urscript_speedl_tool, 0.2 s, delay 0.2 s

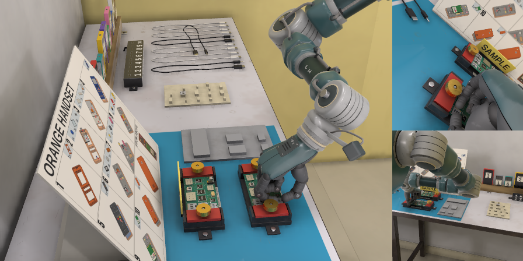R 144 598 671, -1 100 -1, -99 -1 -16, 1, tips 18 34 106, 19 56 108, 7 44 71, -10 40 63, -21 39 57. Base. Camera 616, -1 54 84, 100 2 0

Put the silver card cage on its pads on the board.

speedl(in_tool([0.000, 0.003, -0.004, 0.00, 0.00, 0.00]), a=5)
rq_move(243)
set_thumb([0.005, 0.006, -0.001])
set_index([0.000, 0.009, 0.000])
set_middle([0.000, 0.000, 0.000])
set_ring([0.000, 0.000, 0.000])
set_little([0.000, 0.000, 0.000])
set_base([0.000, 0.000, 0.00])
